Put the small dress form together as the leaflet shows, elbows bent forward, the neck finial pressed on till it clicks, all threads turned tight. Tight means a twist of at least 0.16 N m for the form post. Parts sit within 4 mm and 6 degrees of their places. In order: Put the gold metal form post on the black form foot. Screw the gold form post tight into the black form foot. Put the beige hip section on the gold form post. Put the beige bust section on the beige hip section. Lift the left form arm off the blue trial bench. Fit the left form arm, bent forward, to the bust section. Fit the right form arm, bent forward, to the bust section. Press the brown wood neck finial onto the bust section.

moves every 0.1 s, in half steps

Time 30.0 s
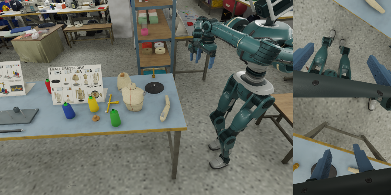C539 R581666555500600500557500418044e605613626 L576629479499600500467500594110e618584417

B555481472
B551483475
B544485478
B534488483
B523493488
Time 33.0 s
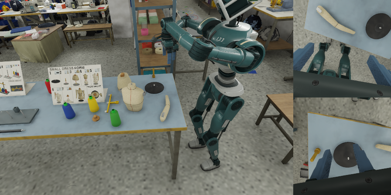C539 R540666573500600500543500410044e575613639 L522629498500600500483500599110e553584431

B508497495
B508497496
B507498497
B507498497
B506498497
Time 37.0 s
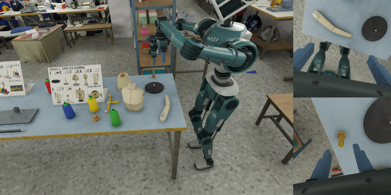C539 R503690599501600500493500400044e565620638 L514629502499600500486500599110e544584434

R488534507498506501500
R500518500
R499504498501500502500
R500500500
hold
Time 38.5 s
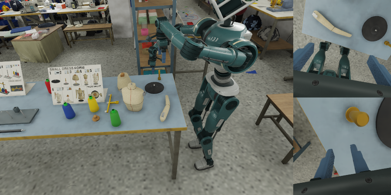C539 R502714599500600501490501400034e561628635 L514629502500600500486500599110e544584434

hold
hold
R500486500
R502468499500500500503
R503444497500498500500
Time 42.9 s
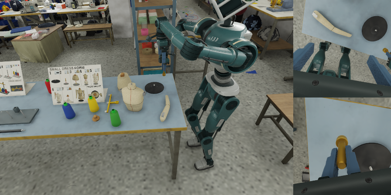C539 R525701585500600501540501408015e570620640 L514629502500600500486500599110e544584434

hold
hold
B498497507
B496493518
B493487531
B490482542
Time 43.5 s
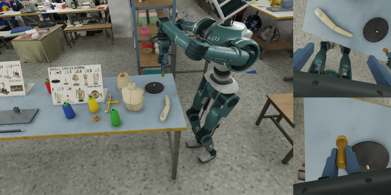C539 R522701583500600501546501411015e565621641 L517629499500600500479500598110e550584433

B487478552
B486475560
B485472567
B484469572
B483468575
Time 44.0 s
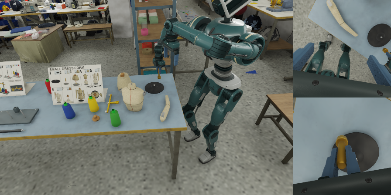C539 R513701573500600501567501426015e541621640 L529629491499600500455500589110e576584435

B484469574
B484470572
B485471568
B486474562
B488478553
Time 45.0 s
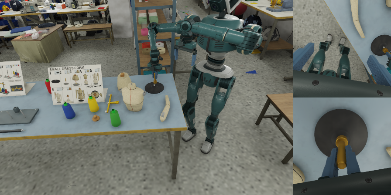C539 R504701557499600500588501453015e505621628 L547629485500600500427500569110e614584450

hold
hold
hold
R499492498
R497486497
R491488495
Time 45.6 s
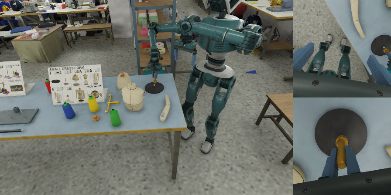C539 R504699556499600500588501453015e506620628 L547629485500600500427500569110e613584450

R483496496499500498500
R487506497
R496512498
hold
hold
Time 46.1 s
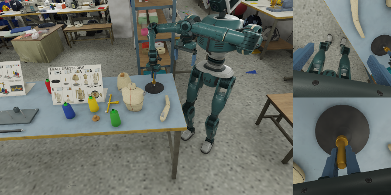C539 R502701556500600500588500453015e505621627 L547629485500600500427500569110e613584450

hold
R502508499
R503518497
R502520499
R500514500
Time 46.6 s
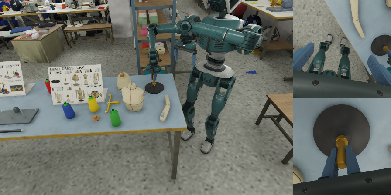C539 R502704555500600500588500453015e505622626 L547629485500600500427500569110e613584450

R500512500
R500512500
R500508500
hold
hold
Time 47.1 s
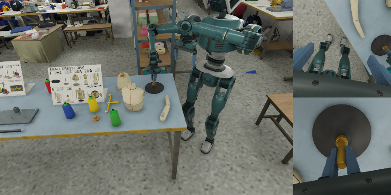C539 R502706555500600500588500453015e505623626 L548629485499600500427500569110e613584450

R500502500500544500500
R498502501500588500500
R498502501500602500500
R498502501500602500500
R498502501500602500500
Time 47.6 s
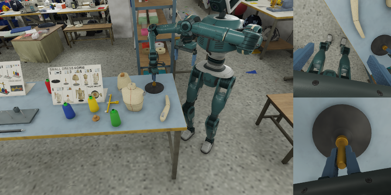C539 R502706556500600500536500407015e505624626 L548629485500600500427500569110e613584450

R498500501500604500500
R500500500500604500500
R500500500500602500500
R500500500500602500500
R500500500500602500500
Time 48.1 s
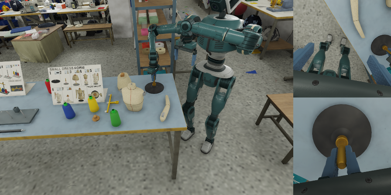C539 R502706556500600500434500425015e506625627 L547629485500600500427500569110e613584450

R500500500500602500500e499498498
R500500500500602500500
R502500499500602500500
R502500499500602500500
R502500499500602500500
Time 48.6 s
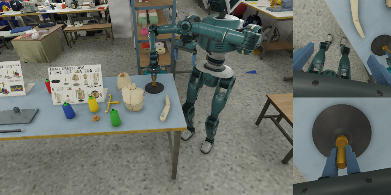C539 R502706556500600500401500513015e506625627 L547629485500600500427500569110e613584450

R502500499500602500500
R500500497500602500500
R500500497500602500500
R500500497500602500500
R500500497500602500500
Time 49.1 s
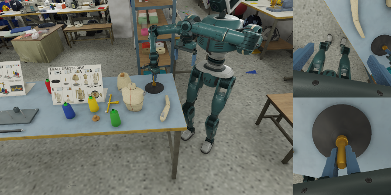C539 R503706556500600500447500585015e506626627 L547629485500600500427500569110e613584450

R500500497500602500500
R499500496500602500500e497498497
R497500497499602498500
R497500497499602498500
R497500497500602500500
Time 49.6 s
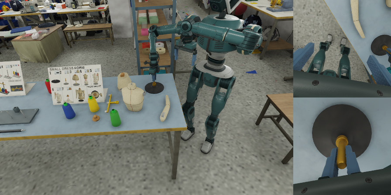C539 R503706556500600500550500587015e506627627 L548629485500600500427500569110e613584450

R497500497500602500500
R497500497500602500500
R497500497500596500500
R499500498500560500500
R499500498
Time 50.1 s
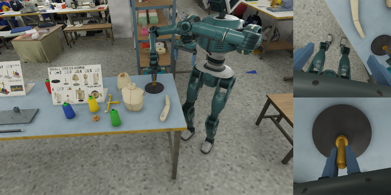C539 R502707555500600500595500530015e507628627 L547629485500600500427500569110e613584450

hold
hold
R499502498500500500510
R499502498500500500508
hold
hold
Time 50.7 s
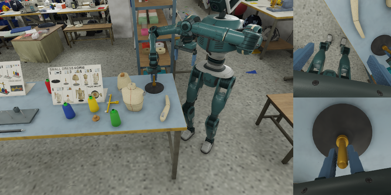C539 R502707555500600500596500529023e507628627 L547629485500600500427500569110e613584450

R501500502500476500500
R501500502500434500500
R500500500500406500500
R500500500500400500500
R500500500500400500500
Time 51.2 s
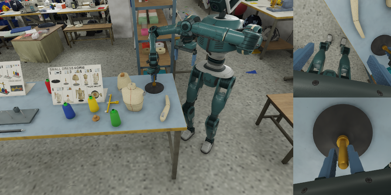C539 R502707555500600500561500579023e507628627 L547629485500600500427500569110e613584450

R500500503500398500500
R500500503500398500500e497490500
R500500500500398500500
R500500500500398500500
R500500500500398500500
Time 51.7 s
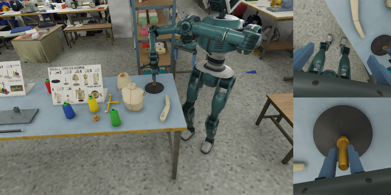C539 R502707555500600500468500595023e506626626 L547629485500600500427500569110e613584450

R500500500500398500500
R500500500500398500500
R500500500500398500500
R498500501500400500500
R498500501499398498500
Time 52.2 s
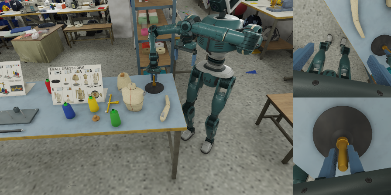C539 R502707555500600501404500527023e506626626 L547629485500600500427500569110e613584450

R500500500499398498500e497490500
R500500500500400500500
R500500500500398500500
R500500500500398500500
R500500500500398500500
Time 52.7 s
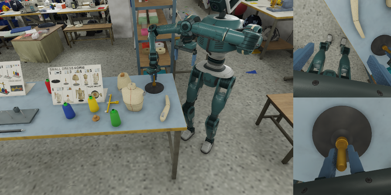C539 R502707556500600500424500435023e505625626 L547629485500600500427500569110e613584450

R500500500500398500500
R500500500500398500500
R500500500500398500500
R500500500500398500500
R500500500500398500500
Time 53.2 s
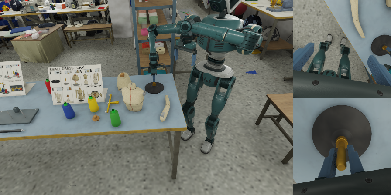C539 R502707556500600500502500400023e505624626 L547629485500600500427500569110e613584450

R500500500500400500500
R500500500500422500500
R500500500500462500500
hold
hold
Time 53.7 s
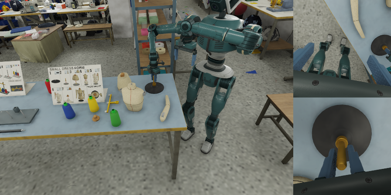C539 R502707556499600500563500422023e505624626 L547629485500600500427500569110e613584450

R500500500500502500477
hold
hold
hold
hold
hold
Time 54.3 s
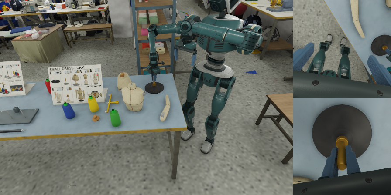C539 R502707556499600500562500422015e505624626 L547629485500600500427500569110e613584450

R500500500500522500500e497494497
R500500500500564500500
R500500500500594500500
R500500500500602500500
R502500499500602500500
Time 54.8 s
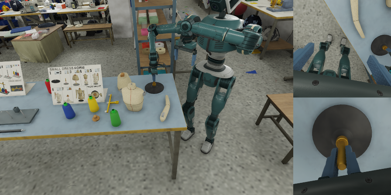C539 R502707556499600500505500400015e505624626 L547629485500600500427500569110e613584450

R502500499500602500500
R502500499500600500500
R502500499500602500500
R502500499500602500500
R500500497500602500500
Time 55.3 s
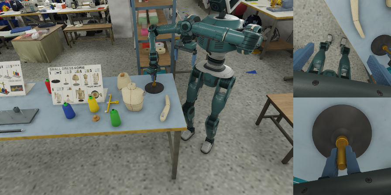C539 R502707556500600501420500440015e506625626 L547629485500600500427500569110e613584450

R500500497500602500500
R500500497500602500500
R500500497500602500500e497498497
R499500496500602500500
R499500496500602500500
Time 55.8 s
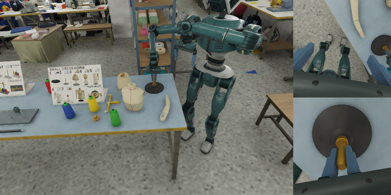C539 R502707556500600501403500524015e506625627 L547629485500600500427500569110e613584450

R497500497500602500500
R497500497500602500500
R497500497500602500500
R497500497500602500500
R497500497500602500500
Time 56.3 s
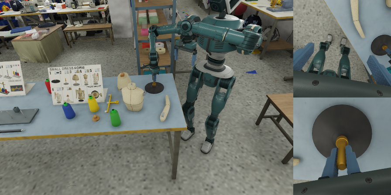C539 R503707556500600500475500597015e506626627 L548629485500600500427500569110e613584450

R496500498500602500500
R496500498500602500500
R496500498500602500500
R497500500500602500500
R497500500500602500500e500498500
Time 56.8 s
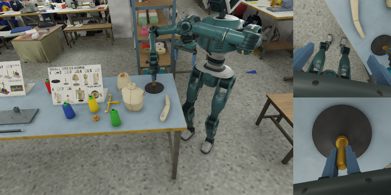C539 R503707556500600500566500575015e507628627 L547629485500600500427500569110e613584450

R497500500500602500500
R497500500500578500500
R497500500500536500500
hold
hold
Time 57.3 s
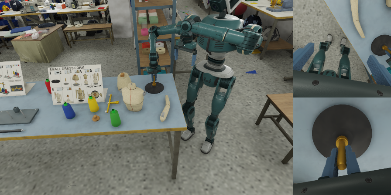C539 R502707556500600500596500529015e507628627 L548629485500600500427500569110e613584450

R498500501500500500510
R498500501500500500508
hold
hold
R500500500500492500500
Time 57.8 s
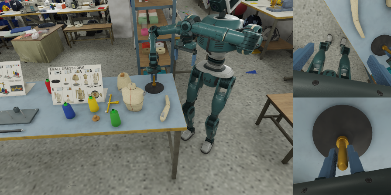C539 R502707556500600500596500529023e507628627 L547629485500600500427500569110e613584450

R500500500500456500500
R500500500500418500500
R500500500500402500500
R500500500500400500500
R500500500500398500500
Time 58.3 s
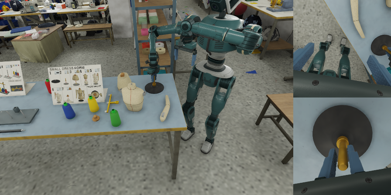C539 R502707556500600500553500585023e507627627 L547629485500600500427500569110e613584450

R500500500500398500500
R500500500500398500500
R500500500500398500500e496494495
R500500500500398500500
R500500500500398500500
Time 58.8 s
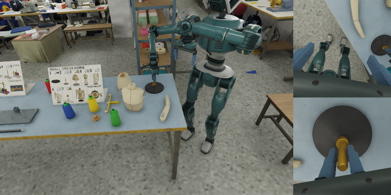C539 R502707556500600500468500595023e506626627 L547629485500600500427500569110e613584450

R500500500500398500500
R500500500500398500500
R500500500500398500500
R500500500499398498500
R500500500499398498500
